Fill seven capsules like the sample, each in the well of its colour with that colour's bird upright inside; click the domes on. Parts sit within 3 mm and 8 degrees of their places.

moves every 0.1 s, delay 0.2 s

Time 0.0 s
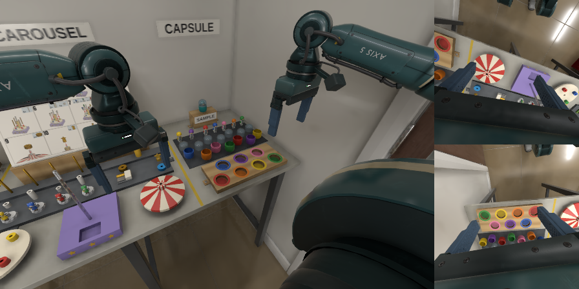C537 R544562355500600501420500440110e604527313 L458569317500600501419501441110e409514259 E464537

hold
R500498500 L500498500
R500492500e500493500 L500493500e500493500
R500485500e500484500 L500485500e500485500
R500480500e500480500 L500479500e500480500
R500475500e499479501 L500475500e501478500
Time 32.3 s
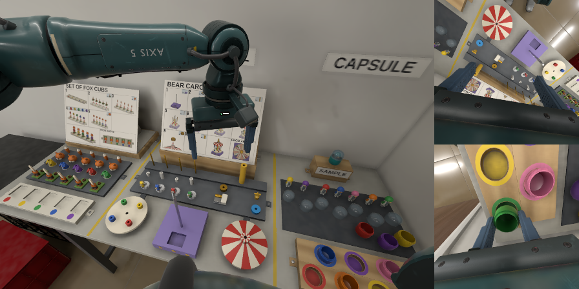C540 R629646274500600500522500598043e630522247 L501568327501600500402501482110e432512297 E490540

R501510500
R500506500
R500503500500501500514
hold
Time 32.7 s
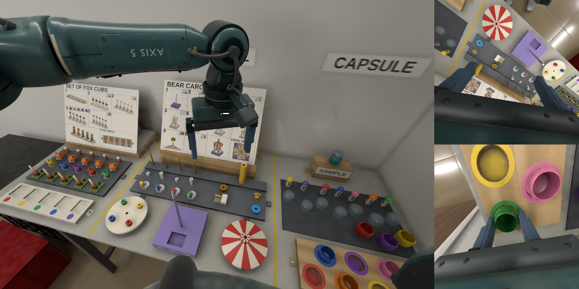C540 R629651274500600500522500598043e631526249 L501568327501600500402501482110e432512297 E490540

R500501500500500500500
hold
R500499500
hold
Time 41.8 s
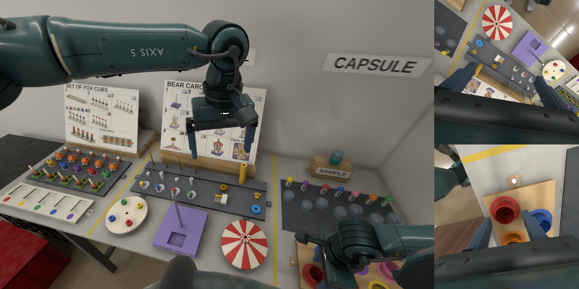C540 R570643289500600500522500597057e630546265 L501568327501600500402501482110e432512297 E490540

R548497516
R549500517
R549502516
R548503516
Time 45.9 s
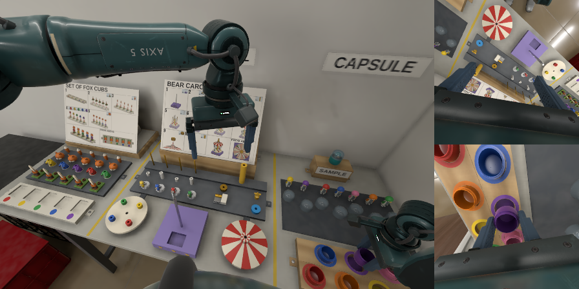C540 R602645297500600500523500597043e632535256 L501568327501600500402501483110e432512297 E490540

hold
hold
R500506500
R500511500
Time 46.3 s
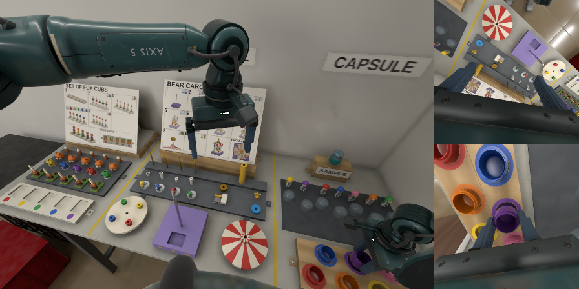C540 R601646297500600500523500597043e631535257 L501568327501600500402501483110e432512297 E490540

R500511500
R500509500
R500506500
R500503500500500500514
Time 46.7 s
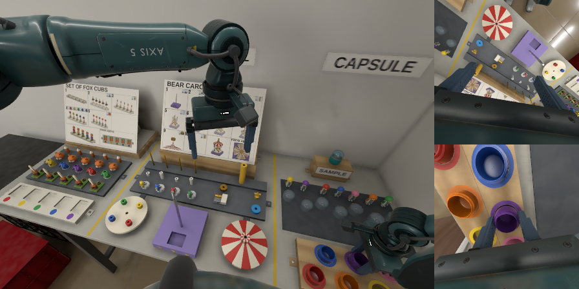C540 R601651297500600500523500597043e631538259 L501568327501600500402501482110e432512297 E490540

hold
hold
hold
hold
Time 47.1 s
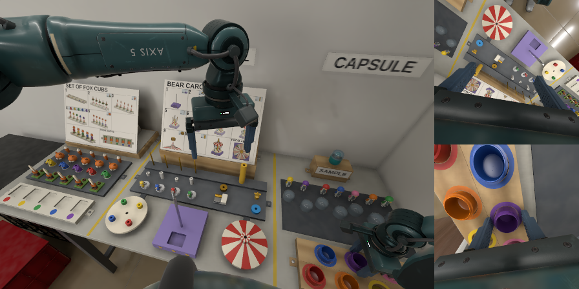C540 R601651297500600500523500597057e631539259 L501568327501600500402501482110e432512297 E490540

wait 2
R501491500
R503482501
R513478504
R526479508
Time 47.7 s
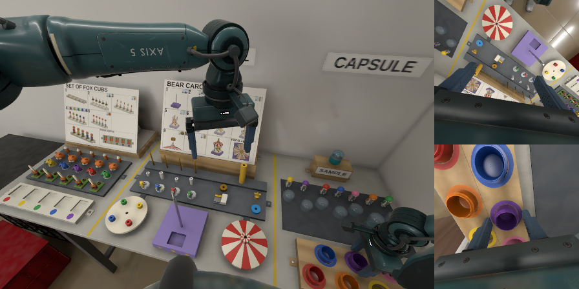C540 R602648297500600500523500597057e631536257 L501568327501600500402501482110e432512297 E490540

R538486513
R546494517
R548500517
R549502517
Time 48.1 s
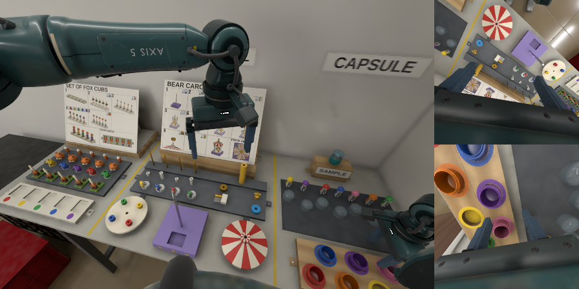C540 R618641303500600500523500597057e632531254 L501568327501600500402501482110e432512297 E490540

R550503517500500501500
R548504517
R541505515
R534505512
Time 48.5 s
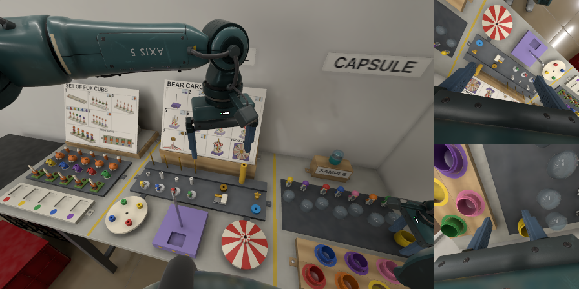C540 R640643310499600500523500597057e631536257 L501568327501600500402501483110e432512297 E490540

R523506507
R514507504
R506505502
hold
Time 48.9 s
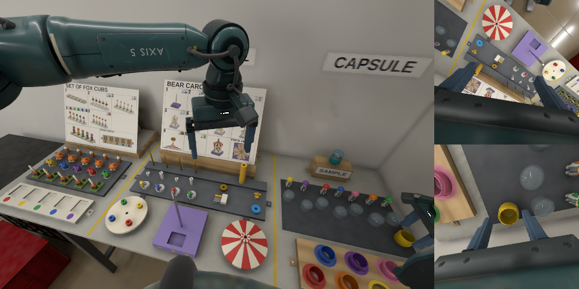C540 R651645314500600500523500597057e631541261 L501568327501600500402501482110e432512297 E490540

hold
hold
R500506499
R500512499
R500513500
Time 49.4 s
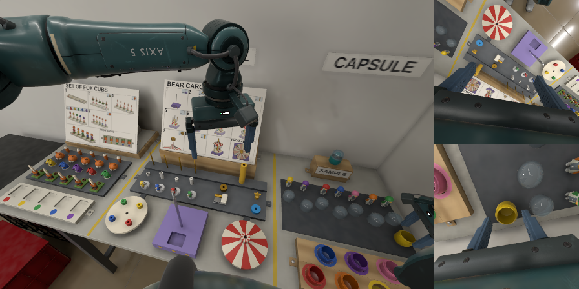C540 R651646315500600500523500597057e631542262 L501568327501600500402501482110e432512297 E490540

R500511501
R500508500
R500505500500500500482
R500503500
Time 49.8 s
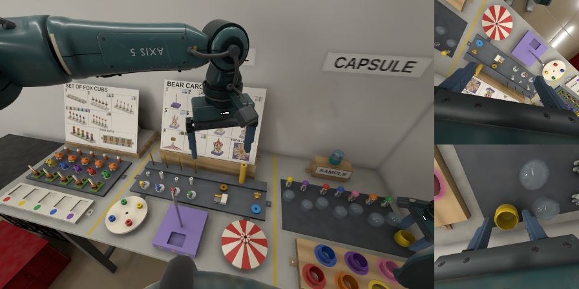C540 R651651314500600500523500597057e630545264 L501568327501600500402501482110e432512297 E490540

R500502500
hold
hold
hold
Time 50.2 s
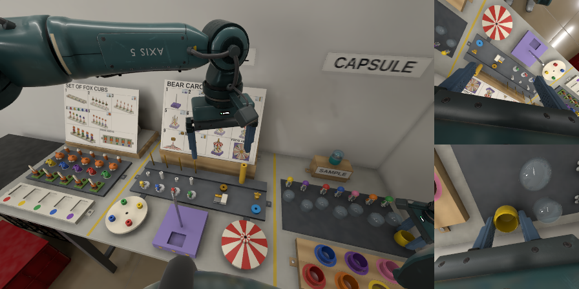C540 R651652314500600500523500597043e630546264 L501568327501600500402501482110e432512297 E490540

R500501500500500500493
R500501500500500500504
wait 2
R499492500
R498483498
R491477492
R482476485
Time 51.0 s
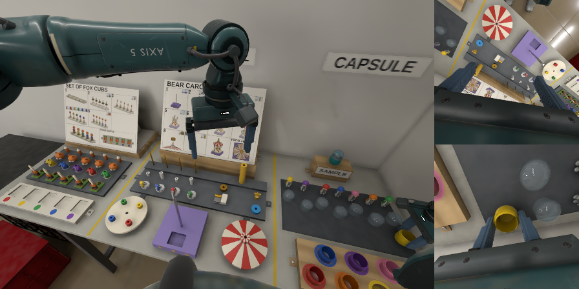C540 R651649314500600500523500597043e630543262 L501568327501600500402501482110e432512297 E490540

R473481478
R467488472e501475478
R464493469499500500500e500479480
R463495469
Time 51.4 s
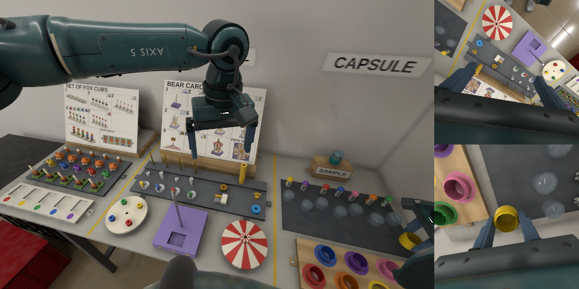C540 R640641305500600500523500597043e632531253 L501568327501600500402501482110e432512297 E490540

R462497468
R464499469500500500500
R464501469
R464504469
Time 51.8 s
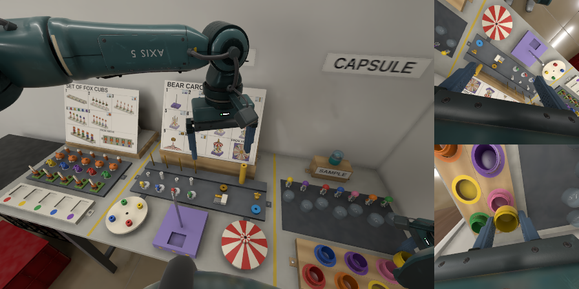C540 R623639291500600500523500597043e631523248 L501568327501600500402501482110e432513297 E490540

R471509475500500500500
R478514482
R487515491
R496513497
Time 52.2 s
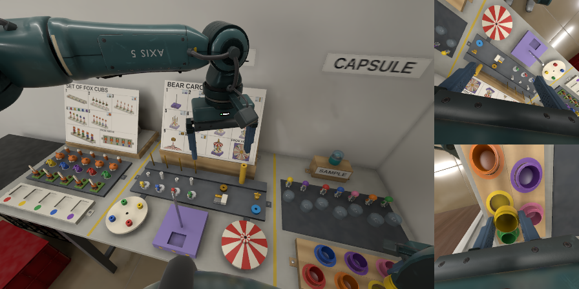C540 R610643279500600500523500597043e631523248 L501568327501600500402501483110e432513297 E490540

R500508499
R500503500
hold
hold
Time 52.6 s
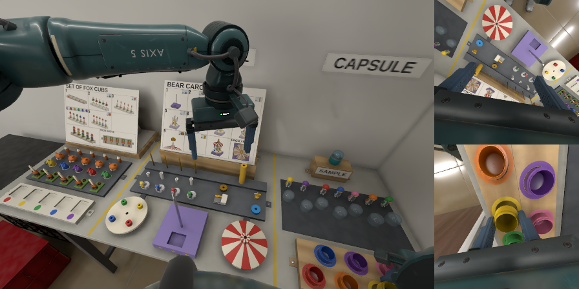C540 R608647278499600500523500597043e631526250 L501568327501600500402501482110e432513297 E490540

R499505501
R499511501500500499500
R499512500
R500510500
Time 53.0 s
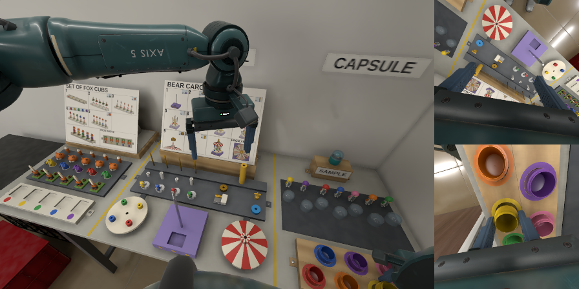C540 R608649279500600500523500597043e631528251 L501568327501600500402501482110e432513297 E490540

R500506500
R500503500500500500514
R500501500
hold
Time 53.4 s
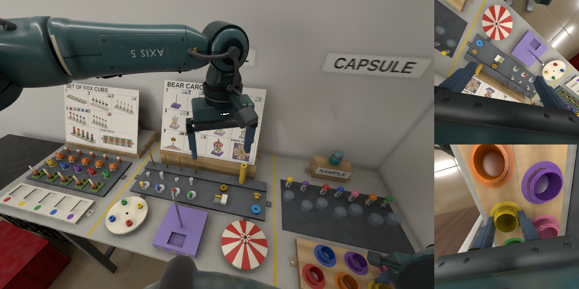C540 R608652279500600500523500597044e632531253 L501568327501600500402501482110e432513297 E490540

hold
hold
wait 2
R500491501
R499481502
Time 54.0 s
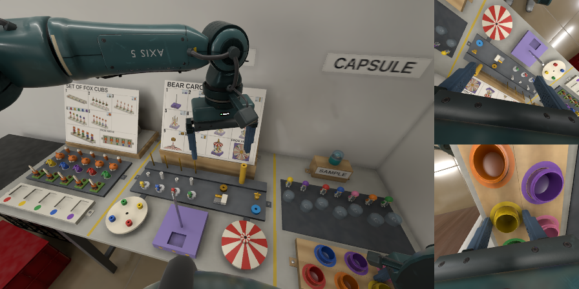C540 R608652279500600500523500597057e632531253 L501568327501600500402501482110e432513297 E490540

R496475510500498500500
R492474521499497499500e499494492
R487480534499496497500
R483487544499495497500
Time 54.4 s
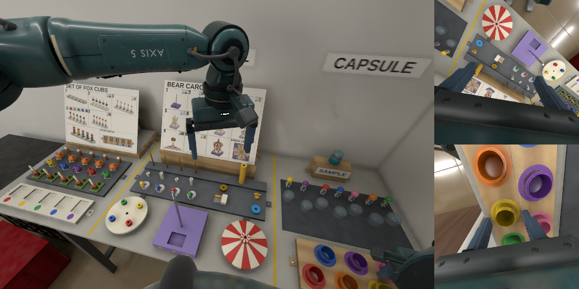C540 R607643282501600500521500598057e631526249 L501568327501600500402501482110e432513297 E490540

R482492548499495497500
R482495549499495496478
R482497549500495496500
R482499549500495496500
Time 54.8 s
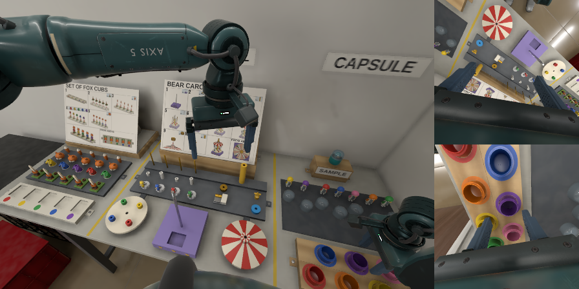C540 R600638301506600499514500599057e631536258 L501568327501600500402501482110e432512297 E490540

R482499550500495496500
R482500549500495497500
R481500549500494497500
R482500548500494496500e477524538
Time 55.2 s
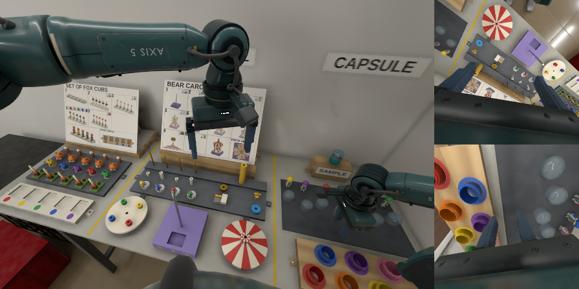C540 R591637323512599499506500600035e626552273 L501568327501600500402501482110e432512297 E490540

R482501548500495496500e474520538
R482502549501495496500e471518537
R482502549501495496500
R482502547501495496500
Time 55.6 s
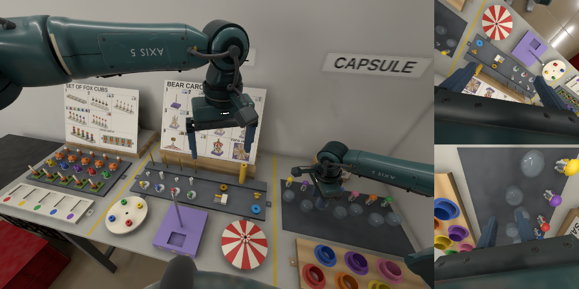C540 R583638345517598500497501600035e615561290 L501568327501600500402501482110e432512297 E490540

R484503540501495497500
R487503534501496498500
R492505523501497498500
R496506514
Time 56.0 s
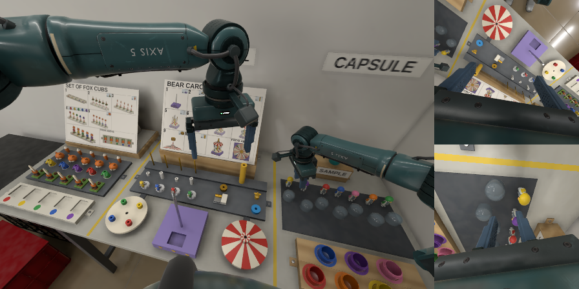C540 R576639364523597502490501599035e600566303 L501568327501600500402501482110e432512297 E490540

R498504507
hold
hold
hold
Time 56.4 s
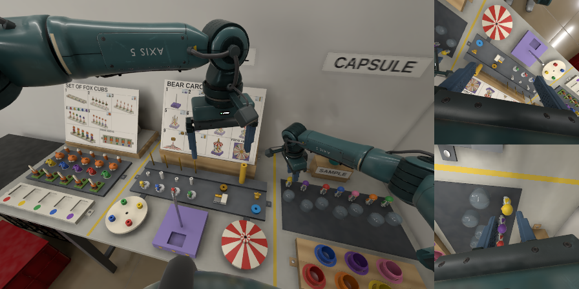C540 R574640370524597503488500599035e596567305 L501568327501600500402501482110e432512297 E490540

R500507501
R500513501
R500514500
R500512500
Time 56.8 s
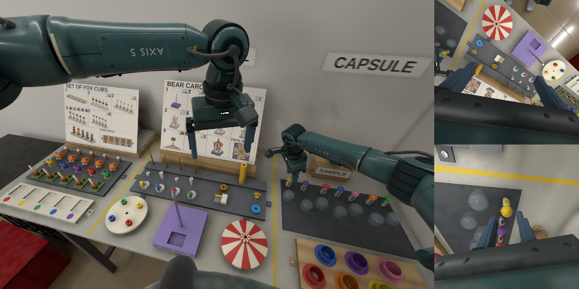C540 R574643370524597503488500599035e595568305 L501568327501600500402501482110e432512297 E490540

R500509500
R500505500500500500484
hold
R500501500
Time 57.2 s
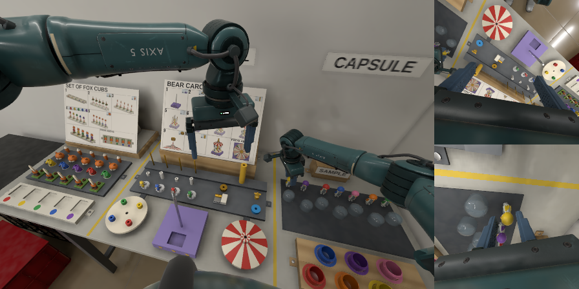C540 R574647370524597503488500599034e594570305 L501568327501600500402501482110e432512297 E490540

hold
R500501501500500500494
hold
hold
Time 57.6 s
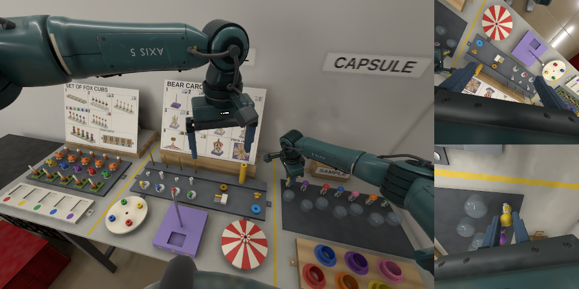C540 R574647370524597503488500599023e593570306 L501568327501600500402501482110e432512297 E490540

hold
hold
R500492499
R501483496
R506478486
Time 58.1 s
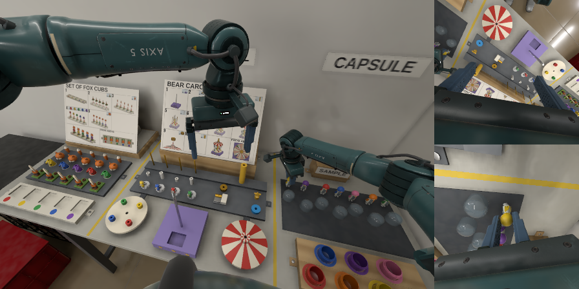C540 R574646370524597503488500599022e594569305 L501568327501600500402501482110e432512297 E490540

R511479473
R515483462
R517488455499501500500
R518492452
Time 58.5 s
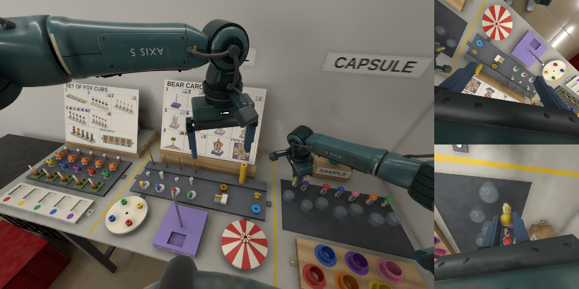C540 R578637359524597504488499599022e606564298 L501568327501600500402501482110e432512297 E490540

R519494452499501500500
R519495451500501500500
R519496451500501500500
R519497451499501499500
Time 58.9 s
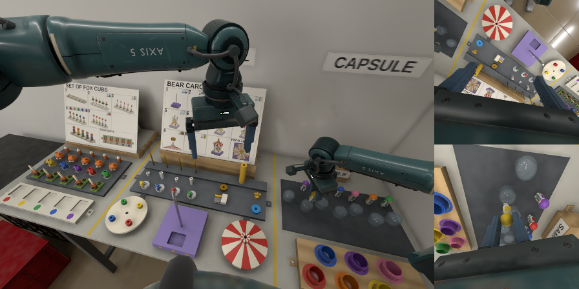C540 R586634338524597503489499599022e620557283 L501568327501600500402501482110e432512297 E490540

R518497451499502500500
R518498451
R519498451500501500500
R519498451
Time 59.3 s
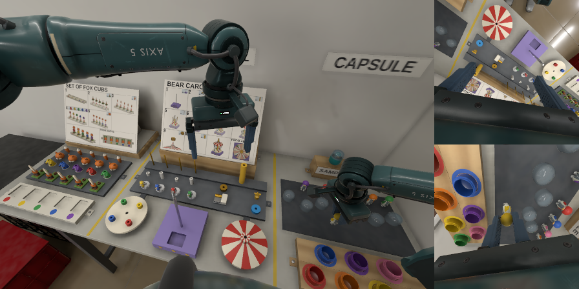C540 R594632316524597502491500600022e629546267 L501568327501600500402501482110e432512297 E490540

R519499451
R519500451499501500500
R518500452e499469471
R515502459500501500500e497477477
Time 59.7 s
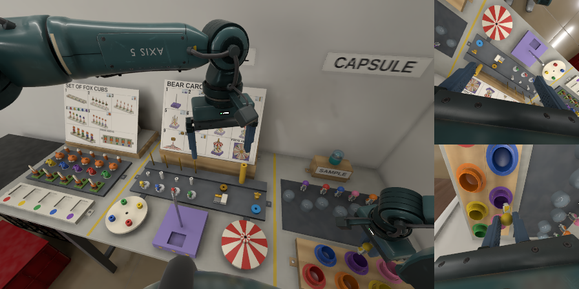C540 R603632294524597502492500600022e632531253 L501568327501600500402501482110e432512297 E490540

R512505468
R508508479
R505509489
R502507496
